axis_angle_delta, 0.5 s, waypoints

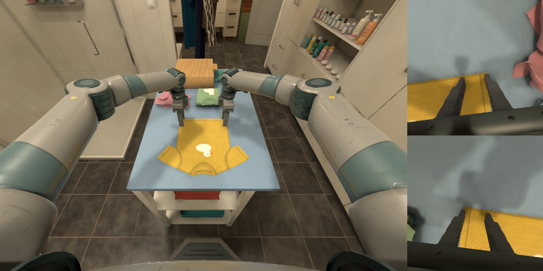R 759 -118 16, 0 0 -100, -100 0 0, 44. L 758 121 16, 0 0 -100, 100 0 0, 44. Base. Head 0 50. Camera 135 0 636, 64 0 -77, 0 -100 0

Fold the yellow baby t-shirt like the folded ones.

right position: 0.0 -0.1 -0.4
left position: 0.0 0.0 -0.4
base: 0.0 0.0 0.0
head: -0.1 0.0
